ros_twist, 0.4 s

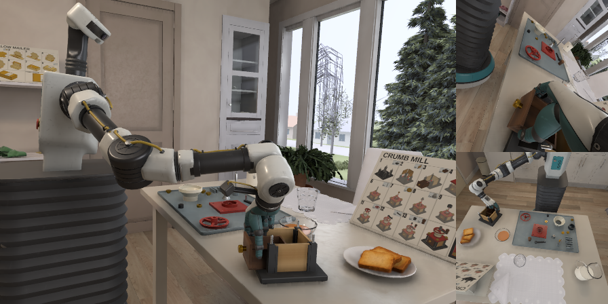R 394 -561 813, 1 0 -100, 34 94 0, 78, tips 15 2 125, 23 95 125, 6 95 125, -10 43 56, -22 42 51. Base. Camera -40 -1203 1143, 47 87 -12, 88 -47 3

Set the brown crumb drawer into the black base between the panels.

twist: {linear: {x: 0.000, y: 0.001, z: 0.000}, angular: {x: 0.00, y: 0.00, z: 0.00}}
gripper: {position: 0.087}
thumb: {thumb_x: -0.002, thumb_y: -0.072, thumb_z: 0.000}
index: {index_x: 0.003, index_y: 0.046, index_z: -0.003}
middle: {middle_x: 0.001, middle_y: 0.044, middle_z: 0.001}
ring: {ring_x: 0.000, ring_y: 0.000, ring_z: 0.000}
little: {little_x: 0.000, little_y: 0.000, little_z: 0.000}
cmd_vel: {linear: {x: 0.000, y: 0.000}, angular: {z: 0.000}}
